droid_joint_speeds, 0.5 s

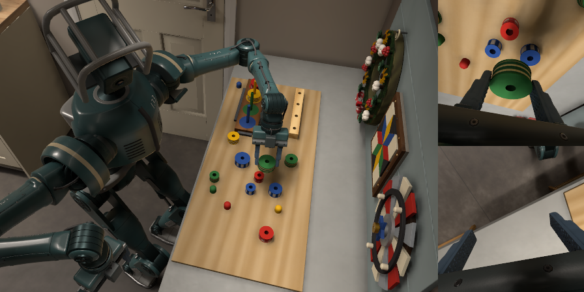R joints 29 105 -10 125 -67 98 -148, 291 -389 240, 0 0 -100, 0 100 0, 110. L joints 87 57 -82 110 96 -74 -15, 461 181 148, 15 -35 -93, 92 38 1, 57. Torso joints 345. Base. Camera 660 -532 1121, -30 56 -78, 88 48 0

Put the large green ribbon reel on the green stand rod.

[0.00, 0.00, 0.00, 0.00, 0.00, 0.00, 0.00, 0.00, -0.04, 0.84, 0.17, 0.28, 0.29, -0.15, -0.50, 0.57, 0.000, 0.000, 0.000, 0.000]
